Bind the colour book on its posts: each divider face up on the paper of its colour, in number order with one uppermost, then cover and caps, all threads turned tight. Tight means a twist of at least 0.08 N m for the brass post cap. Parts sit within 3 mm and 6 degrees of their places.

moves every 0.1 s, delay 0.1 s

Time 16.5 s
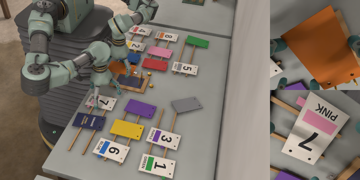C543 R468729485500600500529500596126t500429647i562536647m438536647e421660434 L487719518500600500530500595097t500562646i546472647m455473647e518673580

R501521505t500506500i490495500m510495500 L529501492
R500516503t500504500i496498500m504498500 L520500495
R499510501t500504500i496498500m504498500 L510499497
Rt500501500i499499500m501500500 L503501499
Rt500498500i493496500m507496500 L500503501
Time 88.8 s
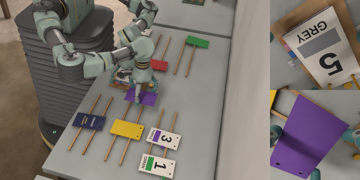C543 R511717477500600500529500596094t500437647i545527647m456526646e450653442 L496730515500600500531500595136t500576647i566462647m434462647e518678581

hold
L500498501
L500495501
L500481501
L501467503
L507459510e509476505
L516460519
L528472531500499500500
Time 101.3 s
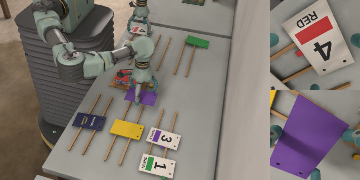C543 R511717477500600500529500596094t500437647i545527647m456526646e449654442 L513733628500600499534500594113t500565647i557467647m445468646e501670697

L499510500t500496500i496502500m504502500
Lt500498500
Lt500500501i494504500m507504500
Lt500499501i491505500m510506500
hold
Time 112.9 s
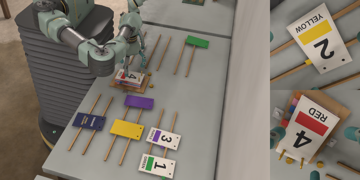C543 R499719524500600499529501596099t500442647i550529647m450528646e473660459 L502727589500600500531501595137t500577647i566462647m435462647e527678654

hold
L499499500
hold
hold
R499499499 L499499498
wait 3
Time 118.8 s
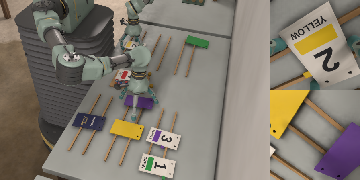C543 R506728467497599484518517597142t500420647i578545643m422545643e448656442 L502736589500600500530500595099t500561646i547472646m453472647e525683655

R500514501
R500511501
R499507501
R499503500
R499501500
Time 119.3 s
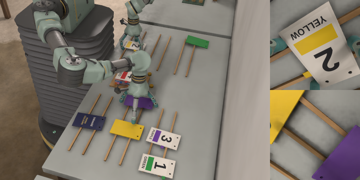C543 R507733467497599484518517597142t500420647i578545643m422545643e449658442 L502736589500600500530500595099t500561646i547472646m453472647e525683655

hold
hold
hold
Ri494497504m505497503
Ri492496503m506496502
Ri494496502m505497502
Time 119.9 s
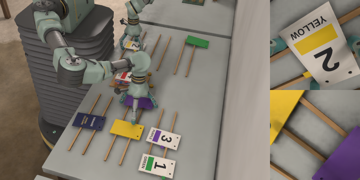C543 R507733467497599484518517597142t500420647i576544644m424544644e449659442 L502736589500600500530500595099t500561646i547472646m453472647e525683655

Ri496498501m504498501
Ri495497501m505497501
Ri495497501m505497501
Ri495497501m506497501
Ri494498501m508497502
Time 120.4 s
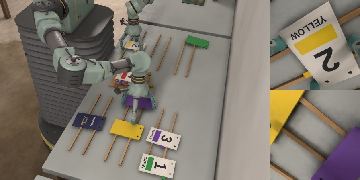C543 R507733467497599484518517597142t500420647i569539646m429540645e449659442 L502736589500600500530500595099t500561646i547472646m453472647e525683655

Ri492499501m510497502
Ri490499502m513498503
Ri487499502m515498503
Ri483498503m518498503
hold
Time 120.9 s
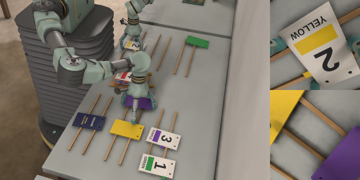C543 R507733467497599484518517597138t500420647i566538646m435538646e449659442 L502736589500600500530500595099t500561646i547472646m453472647e525683655

hold
R497498492
R494498484
R492498477
R492499476
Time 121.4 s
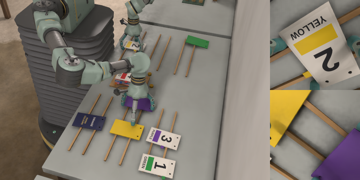C543 R505733463497599484518517597138t500420647i565538646m435538646e446658441 L502736589500600500530500595099t500561646i547472646m453472647e525683655

R494499482
hold
hold
hold
hold
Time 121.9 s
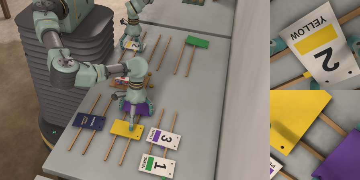C543 R504733459497599484518517597138t500420647i565538646m435538646e443658440 L502736589500600500530500595099t500561646i547472646m452472647e525683655

Ri505503500m495503500
Ri509505497m491505497
Ri512506496m488506496
Ri510505496m490505496
hold
Ri502501500
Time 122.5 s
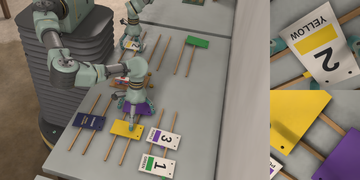C543 R504733459497599484518517597142t500420647i576544643m424544643e443658440 L502736589500600500530500595099t500561646i547472646m452472647e525683655

hold
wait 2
R501489508501499500500
R502481518503499499500m500499500
R506479536508499498500
R508483549512500498500
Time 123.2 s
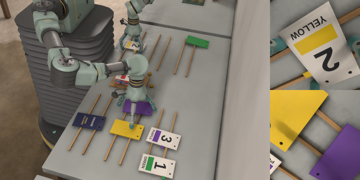C543 R505731461498599485517515597142t500420647i578545643m422545642e444657440 L502736589500600500530500595099t500561646i547472646m452472647e525683655

R509490551513500498500
R508495544511500499500
R505497529507500499500
hold
hold
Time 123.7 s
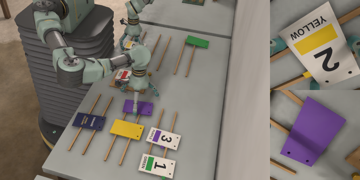C543 R508728478500600499517501599142t500420647i578545643m422545642e448659442 L502736589500600500530500595099t500561646i548471646m453472647e525683655

R499498502
hold
hold
Rt500503500i489493504m512493504 L499489496
L499479488
Ri490494503m509495503 L498469472
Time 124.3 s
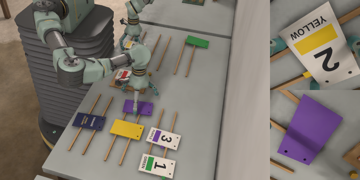C543 R508727479500600500517500599142t500422647i573542645m428541645e448659442 L502735589500600500530500596099t500561646i548472646m452472647e525683655

R499499500t500499500i496498502m504498502 L497465457
Rt500503501i493496502m508496502 L496464446
Rt500499500i498499501m502499501 L496464442
Rt500502501i494497501m505497501 L496468447
Rt500500499i503502499m496502499 L496474457
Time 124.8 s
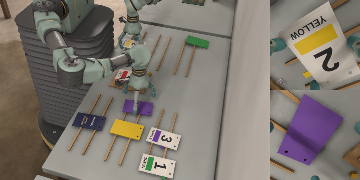C543 R508728479500600500517500599132t500423648i564537648m437536648e448659442 L501723571500600500530500595099t500561646i548471646m452472647e531677636

L497482473500500500500
Rm496502499 L498490486
Ri501501499
hold
hold
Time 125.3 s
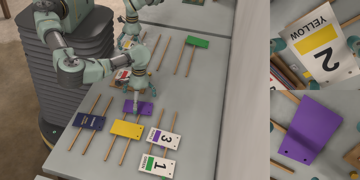C543 R508728479500600500517500599136t500424647i566538646m434538647e448659442 L500717562500600500530500595099t500561646i548472646m452472647e532672622

hold
hold
hold
L500499503
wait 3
L499499501
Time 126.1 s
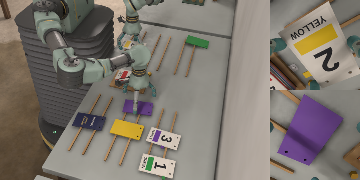C543 R508728479500600500517500599136t500424647i566538646m434538647e448659442 L501717562500600500530500595099t500561646i548472646m452472647e532672623

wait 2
R499508501t500509500i492495500m507496500
R499516501500499500500t500513500i489493500m510494500
R499523501i490494500m510495500
R499523501t500506500i491494500m509495500
R499516501t500504500i495497500m504498500
R499510501t500504500i496498500m503498500
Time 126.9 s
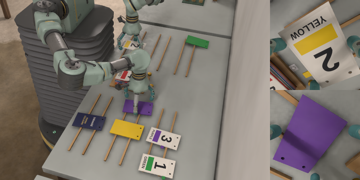C543 R508734478500600500516500599107t500437647i553530647m447531647e449663443 L501717562500600500530500595099t500561646i548472646m452472647e532672623

Rt500501500m500499500
Rt500498500i493496500m506496500
Rt500500501i491495500m509495500
hold
Rt500508500i492495500m508495500
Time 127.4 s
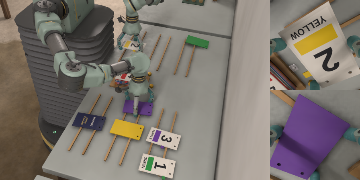C543 R508736478500600500516500599097t500437647i545527646m453528647e449664443 L501717562500600500530500595099t500561646i548472646m452472647e532672623

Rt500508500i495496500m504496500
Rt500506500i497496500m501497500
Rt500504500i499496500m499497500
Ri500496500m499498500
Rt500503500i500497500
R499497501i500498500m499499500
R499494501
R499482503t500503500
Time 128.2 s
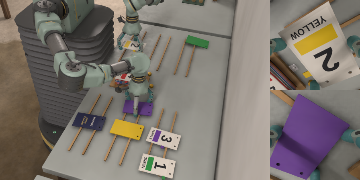C543 R508736478500600500516500599095t500438647i544526647m455527647e448664443 L501717562500600500530500595099t500561646i548472646m452472647e532672623

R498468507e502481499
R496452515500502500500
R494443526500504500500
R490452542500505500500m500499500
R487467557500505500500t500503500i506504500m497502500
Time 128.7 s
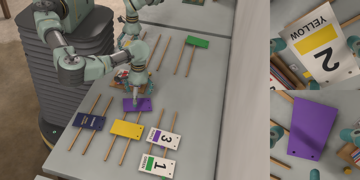C543 R507720485501600500519500598093t500440647i544525647m454526647e450655443 L500717562500600500530500595099t500561646i548472646m452472647e532672623

R484484568500505500500
R484493573500505500500
R483497574501506500500
R484500572501505500500
R486505559501504500500
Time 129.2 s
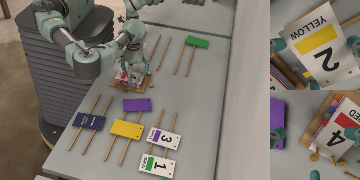C543 R502716509501600500526500597098t500443647i550529647m451528647e461656449 L501717562500600500530500595099t500561646i548472646m452472647e532672623

R490509543500503501500
R494508524
hold
hold
R499500501
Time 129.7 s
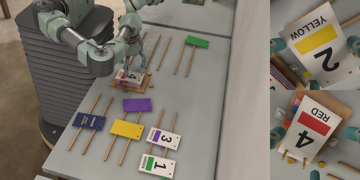C543 R499719523500600500529500596098t500443647i550529647m451528647e472660458 L501717562500600500530500595099t500561646i548472646m452472647e532672622

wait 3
Rm499501500
Rt500496501i503502501m496503501
Rt500491502i507504501m492505501
Rt500481501i515509501m483510500
Rt500482499i515508500m483510499
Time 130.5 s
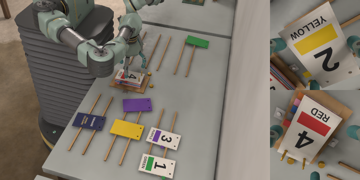C543 R499719523500600500529500596111t500436648i555532648m445532648e472660458 L501717562500600500530500595099t500561646i548472646m452472647e532672622

Rt500486498
Ri507504499m494504499
hold
Rt500500501
R499498499t500505500i497498500m504498500
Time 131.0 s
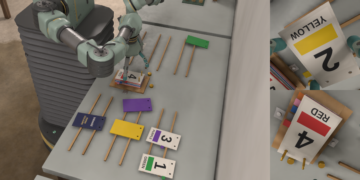C543 R499719523500600500529500596142t500418647i571541647m429541647e472660458 L501717562500600500530500595099t500561646i548472646m452472647e532672622

R501493489500497499500i496498500m504497500
R503488476500493499500m504497500
R507488458500489499500t500502501i497498501m503498501
R510492443500486500500t500509502i488493503m512493503
R512496432500485500500t500501501i497498501m503498501
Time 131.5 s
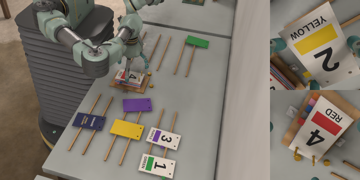C543 R501717512501600500520500598131t500426648i564537648m437537648e465657452 L501717563500600500530500595099t500561646i548472646m452472647e532672622

R512500428500484500500t500506501i492495502m509495502
R511511432500484500500t500495499i506504498m494504498e463494477
R510522440500484500500
R508530455499486500500t500495498
R505530470499489500500
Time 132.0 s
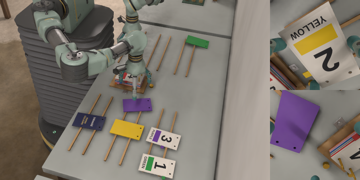C543 R505720489500600501501499600133t500424648i564537648m436537648e452654444 L500717562500600500530500595099t500561646i548472646m452472647e532673623

R502521484
hold
hold
hold
R500499501
hold
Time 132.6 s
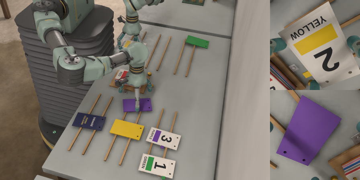C543 R506728482500600500493500600136t500424646i566538647m435538647e449657442 L501717562500600500530500595099t500561646i548472646m452472647e532672623

R499504501t500510500i494496499m506496499
R498513500500499500500t500514500i491495499m509494499
R498520499i491495500m509494500
R498523499t500506500i490494500m510494500
R498520500500499499500t500504500i496497500m505497500
R499513501t500504500i496498500m504498500
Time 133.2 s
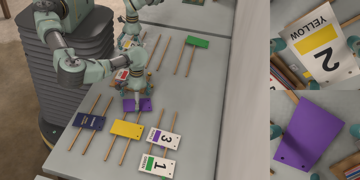C543 R505733482500600500492500600110t500437647i555532647m445531647e449660442 L501717562500600500530500595099t500561646i548472646m452472647e532672622

Rt500501500i499500500
Rt500498500i494496500m506496500
R499500501t500500501i491494500m509495500
hold
Rt500507500i492495500m508495500
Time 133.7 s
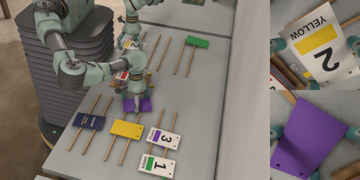C543 R505736482501600500492500600099t500438647i548528647m452528647e448662442 L501717562500600500530500595099t500561646i548472646m452472647e532672622

Ri495496500m505496500
Rt500506500i497497500m502497500
Rt500504500i499497500m499497500
Ri500497500
Rt500503500i500498500m499498500
hold
Rt500503500i500499500
R500497502m500499500
R499485502500501500500t500503500
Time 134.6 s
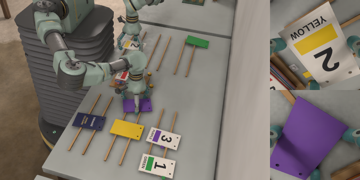C543 R505736482501600501492500600095t500438646i545527647m456526647e448662442 L501717562500600500530500595099t500561646i548472646m452472647e532672622

R499469504500503500500
R498450509500507500500
R497440517500511500500
R493449535500513500500
R490465552500515500500
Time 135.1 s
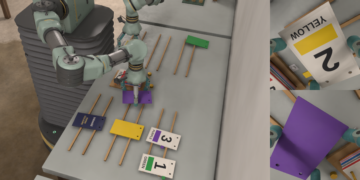C543 R505722485501600501499499600095t500438646i546527647m456527647e448657442 L501717562500600500530500595099t500561646i548472646m452472647e532672623

R487483566500515500500
R486493572500515500500e544504528
R486498574500515500500
R486500572500515501500
R488505559501512500500
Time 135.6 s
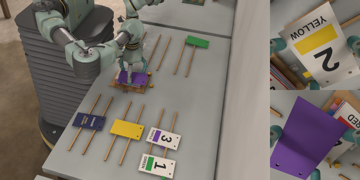C543 R501717510501600500519500598095t500438646i546527647m456527647e461655449 L501717562500600500530500595099t500561646i548472646m452472647e532673623

R491509542501508500500
R494509524
R497505511500502500500
hold
hold
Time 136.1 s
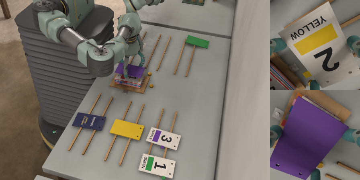C543 R498719523501600500528500596095t500438646i546527647m456527647e472660458 L501717562500600500530500595099t500561646i548472646m452472647e532672622

hold
R500500500501500500500
R500502500
R499504500
R499506500500500499500
R499508501
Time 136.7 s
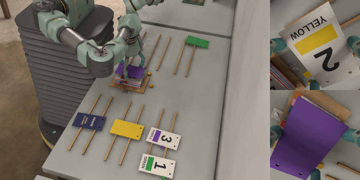C543 R498720523501600501528499596095t500438646i546527647m456527647e472660458 L501717562500600500530500595099t500561646i548472646m452472647e532673622

R499509501
R499507501
hold
hold
hold
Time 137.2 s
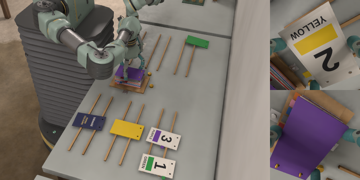C543 R498724523501600501528499596095t500438646i546527647m456527647e471663458 L501717562500600500530500595099t500561646i548472646m452472647e532673622

hold
R499502500
R499505500
R499507500
R499506501
R499504501
hold
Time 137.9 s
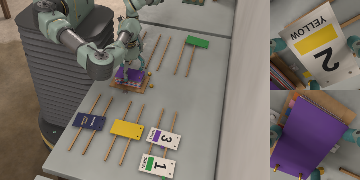C543 R498726523501600501528499596095t500438646i546527647m456527647e471664458 L501717562500600500530500595099t500561646i548472646m452472647e532673622

hold
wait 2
R499498501t500501500i500499500m500499500
R499494501t500501500i500500501m500500501
R499481501t500499500i501501500m499501500
R501468498t500497500i503501500m497501500
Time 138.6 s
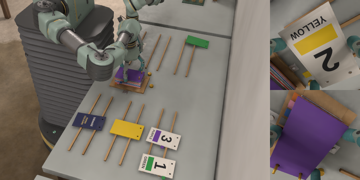C543 R498725523501600501528499596097t500437646i546528647m455527647e471664458 L501717562500600500530500595099t500561646i548472646m452472647e532673622

R507467482t500496500i504502500m496502500
R515475464t500493500i509504500m490505500
R521487447t500488500i515508500m484509500
R525494438500501501500t500489500i516508499m483509499
R527498434i511506499
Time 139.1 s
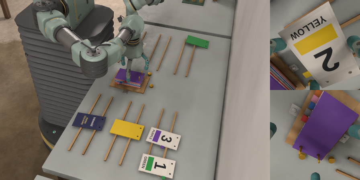C543 R503717513501600501528499596123t500426646i558534647m442534647e467657453 L501717563500600500530500595099t500561646i548472646m452472647e532673622

R528499433499502500500
R528501433i502501500
R527504433499502500500t500502500
R527507433
R527510433499502500500
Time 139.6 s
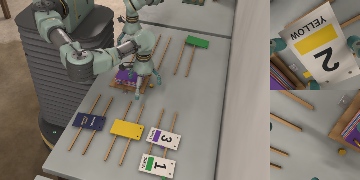C543 R514717486500600501530499595137t500423646i566538647m434538646e456655446 L501717562500600500530500595099t500561646i548472646m452472647e532673623

R527512434
R527513434499502499500
R527513435499502499500
R527513435
R527513436499502500500
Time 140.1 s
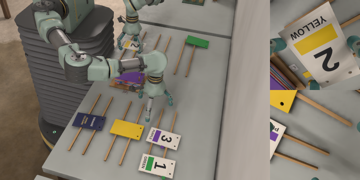C543 R524723460500600501533499595136t500424646i566538647m434538646e454656445 L501717562500600500530500595099t500561646i548472646m452472647e532673622

R526512438
R521510449
R515506463
R508503479499501499500
hold
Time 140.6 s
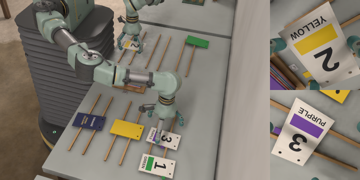C543 R533727439500600501534499594136t500424646i566538647m434538646e463658450 L501717562500600500530500595099t500561646i548472646m452472647e532672623

hold
hold
hold
R499508501t500504500i496498500m504497500
R498517501t500512500i490494500m511493500
R498523501i490494500m511494500
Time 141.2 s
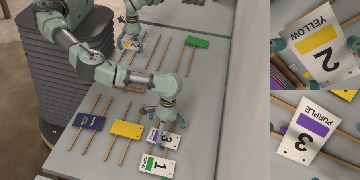C543 R533729437501600500535500594131t500426646i564537647m437537646e464660451 L501717562500600500530500595099t500561646i548472646m452472647e532672622

R499522501t500509500i490494500m511494500
R499516501t500505500i496498500m505497500
R499509501t500504500i496498500m505497500
Rt500505500i496498500
Rt500498500i495497500m506497500
